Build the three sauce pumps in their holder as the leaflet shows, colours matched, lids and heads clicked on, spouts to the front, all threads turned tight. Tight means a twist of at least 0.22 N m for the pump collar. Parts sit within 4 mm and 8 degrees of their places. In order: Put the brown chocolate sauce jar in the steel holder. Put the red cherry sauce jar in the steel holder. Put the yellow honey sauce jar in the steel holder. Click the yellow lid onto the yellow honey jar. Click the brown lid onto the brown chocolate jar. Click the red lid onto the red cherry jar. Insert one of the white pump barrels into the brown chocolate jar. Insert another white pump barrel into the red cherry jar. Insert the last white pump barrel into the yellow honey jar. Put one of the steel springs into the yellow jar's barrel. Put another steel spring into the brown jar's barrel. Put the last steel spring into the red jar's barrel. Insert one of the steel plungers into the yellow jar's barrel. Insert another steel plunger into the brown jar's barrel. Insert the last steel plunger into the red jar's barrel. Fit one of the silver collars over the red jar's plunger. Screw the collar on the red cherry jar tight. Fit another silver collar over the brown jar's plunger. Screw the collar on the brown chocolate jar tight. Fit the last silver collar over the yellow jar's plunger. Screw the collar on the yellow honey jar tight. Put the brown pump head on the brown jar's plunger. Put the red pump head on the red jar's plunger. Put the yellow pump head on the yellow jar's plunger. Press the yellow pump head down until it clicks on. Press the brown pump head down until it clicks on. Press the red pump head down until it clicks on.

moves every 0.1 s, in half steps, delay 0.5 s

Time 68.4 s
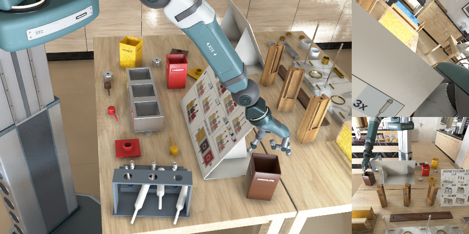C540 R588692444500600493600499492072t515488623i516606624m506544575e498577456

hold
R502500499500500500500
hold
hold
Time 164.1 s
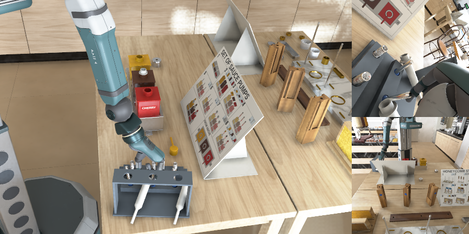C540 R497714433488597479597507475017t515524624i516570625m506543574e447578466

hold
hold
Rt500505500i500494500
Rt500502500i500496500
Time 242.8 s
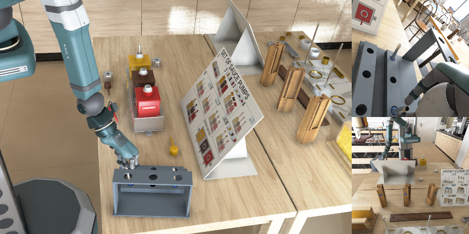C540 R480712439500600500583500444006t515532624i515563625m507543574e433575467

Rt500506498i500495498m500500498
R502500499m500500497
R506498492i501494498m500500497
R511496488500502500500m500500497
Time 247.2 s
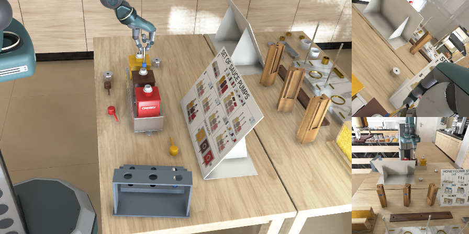C540 R486667546500600500595500531000t515538624i516558625m507545564e408545517

R499508498504508505500t502505499i500496499
R499512498505510506500
R499514498504508505500
R500518500503506503500
R500522500
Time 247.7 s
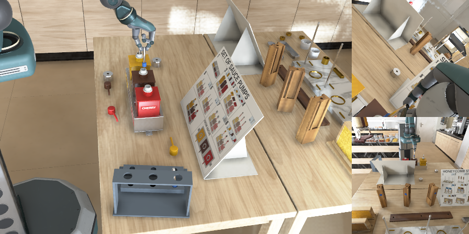C540 R486667547500600500595500531000t515538624i516558625m507545564e408545517

R500530500
R500540500t500503499
R500544500t499502499i500497499m500499501
R500540500m499499502
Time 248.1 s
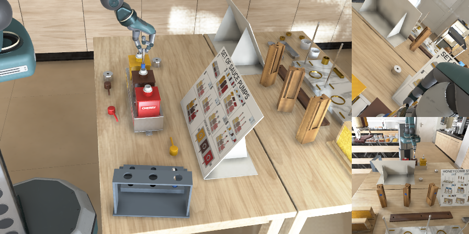C540 R485669547497600503597502525000t517538624i516559625m507545564e410546518

R500524500m499499503
hold
R500500500
hold
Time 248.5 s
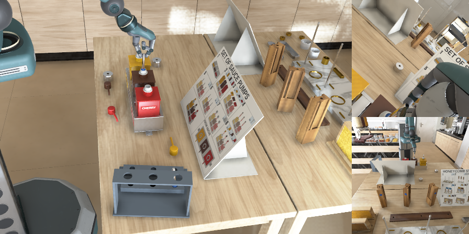C540 R485676547496600504597503524000t517538624i516559625m507545564e415548519

Rt500502500i500498500
Rt500501500i500499500
R500498500t500499500i500501500
Rt500497500i500503500
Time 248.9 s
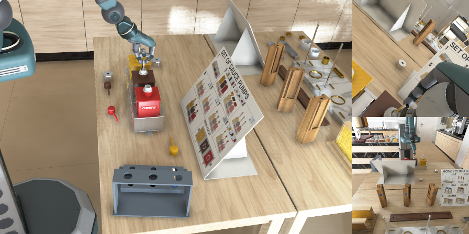C540 R485681547496600504597503524000t516538624i516559625m506543567e419551521

Rt500496500i500504500
Rt500495500
Rt500495500m500500502
R499496498
R499478498i499501500m500500502
R500460494500502500500t499497500i499502500m500500502
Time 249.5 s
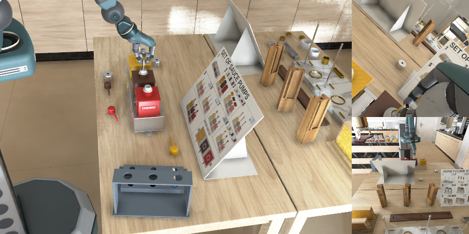C540 R485681547496600504597503524001t516536624i516560625m506544567e419551521

R508462472500508500500m500500502
R516478445500514500500t500498500m500500502
R526498416500520500500m500500502
R530510399499522498500m500500502
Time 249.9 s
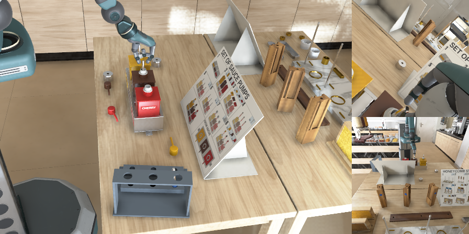C540 R485680547496600504597503524008t516530624i516563625m506543569e418550520

R532518392499524498500m500500502
R532522389499524498500m500500502
R532524386497524500500
R531524385497524500500
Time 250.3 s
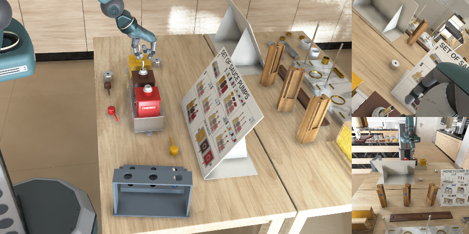C540 R487674541497600504598502519011t515528624i515565625m506543571e414548517

R532526386497522500500
R531526388497522497500
R531528388497522497500
R530530386497520500500
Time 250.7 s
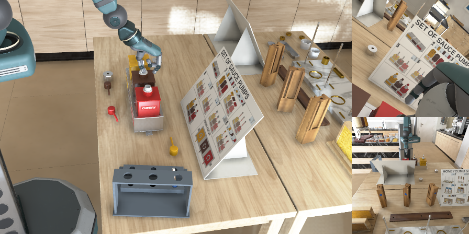C540 R493677521498600504600502503011t515528624i515566625m506543573e419549510

R531530388497520500500
R529530389497518500500
R529532389497518500500
R529532389497516500500
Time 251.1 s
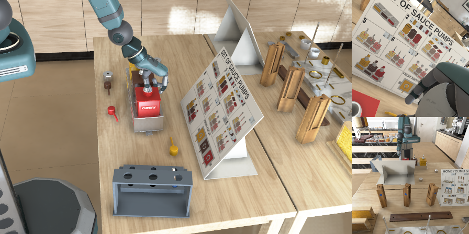C540 R499682499499600503599502486011t515528624i515566625m506543574e425554502

R529534389496516498500
R529536392497516497500
R527540396499514498500
R525542403497512500500
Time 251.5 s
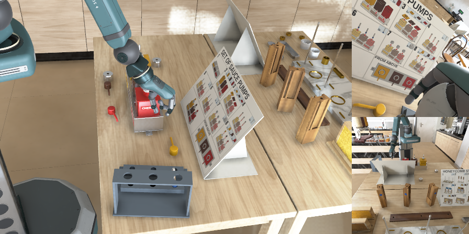C540 R506688478499600503596501473011t515528624i515566625m506543574e432561492

R519542424497508500500
R512536448499506498500
R505522475
hold
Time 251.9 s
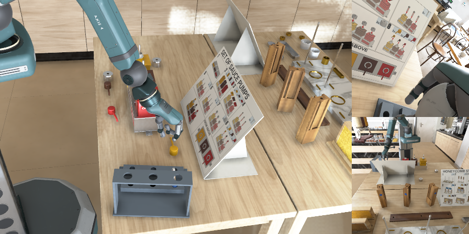C540 R512695456500600501592501462011t515528624i515566625m506543574e437570482

hold
R499500498
hold
hold
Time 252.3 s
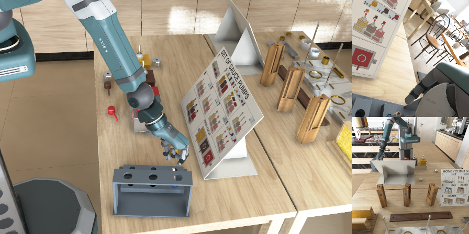C540 R516703440499600501589501455011t515528624i515566625m506543574e441581474

R500518500
R500534500500500500500
R502538499
R502528499
R500516500
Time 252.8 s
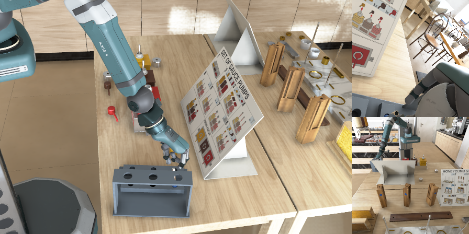C540 R517704439500600500589500455011t515528624i515566625m506543574e442582473

R498506501
hold
Rt500504500i501495500
hold
